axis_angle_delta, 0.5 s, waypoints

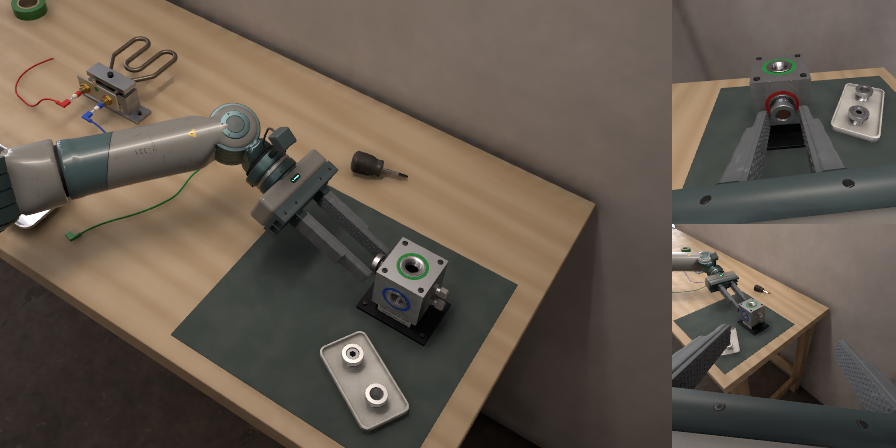R 439 -562 335, 73 54 -43, 57 -82 -6, 128. L 696 -165 62, -10 -92 -37, -99 7 8, 37. Camera 125 -377 906, 56 26 -78, 48 -87 5

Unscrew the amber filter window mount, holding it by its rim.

right position: 0.0 -0.1 0.0; rotation: -0.57 -0.64 -0.51 0.1
left position: 0.1 -0.1 0.1; rotation: -0.08 -1.00 0.00 62.4
